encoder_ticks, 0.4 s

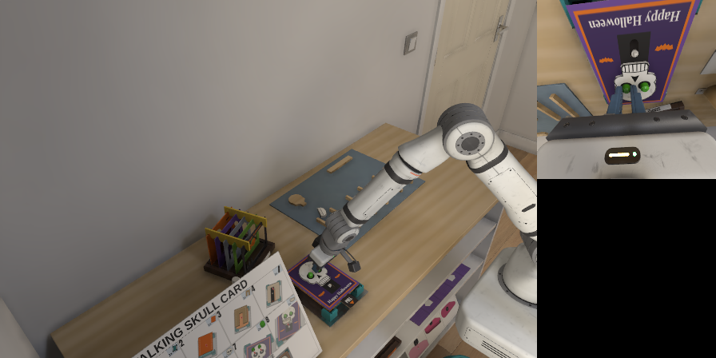R joints -39 36 110 -36 23 72, 532 313 64, 35 -1 -94, 3 100 0, 14. Torso joints 543. Base. Camera -34 1005 1049, 59 -54 -59, -70 -71 -5
1607,2454,3296,1644,2310,2867,14,543,0,0,2048

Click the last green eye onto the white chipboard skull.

1607,2455,3300,1639,2306,2874,0,543,0,0,2048
